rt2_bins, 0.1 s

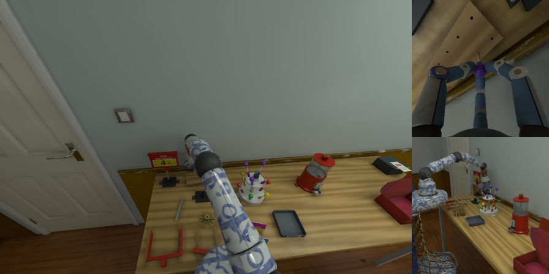R 699 142 102, 12 -1 -99, 94 31 11, 19, tips 0 -17 146, 15 9 146, -15 9 146. Base. Camera 27 141 846, 80 -9 -59, -12 -99 0

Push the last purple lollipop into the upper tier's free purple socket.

0 128 128 136 128 128 128 250 128 127 129 129 129 129 127 128 129 128 128 128
